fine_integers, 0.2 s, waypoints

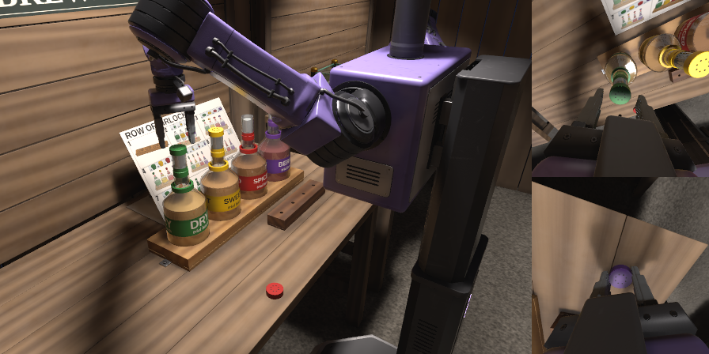R 287 -396 17, 0 0 -100, -87 -49 0, 40. L 497 207 314, 0 0 -100, -54 -84 0, 59. Base. Camera -190 795 671, 52 -72 -46, -81 -58 -1
28734,-39649,1659,-27069,15929,62,3956,49684,20703,31383,-30114,8876,7,5934,0,0,0

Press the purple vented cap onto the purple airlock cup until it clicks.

29010,-39561,2844,-27072,15929,56,2963,48621,21200,30172,-30176,8609,145,6334,1,0,4
